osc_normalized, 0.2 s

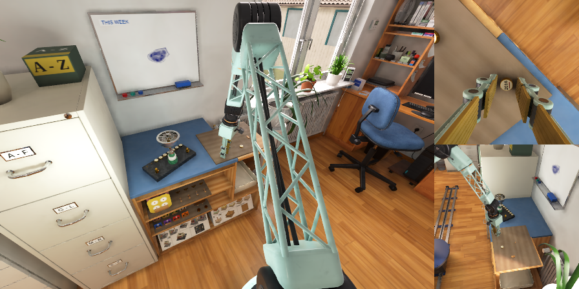R 795 -367 37, 10 6 -99, -51 86 0, 37. Base. Camera 53 164 817, 66 -42 -62, -54 -84 0

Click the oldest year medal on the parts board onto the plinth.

[-0.002, 0.000, 0.003, 0.000, 0.000, 0.000, 0.87, 0.000, 0.000, 0.000]
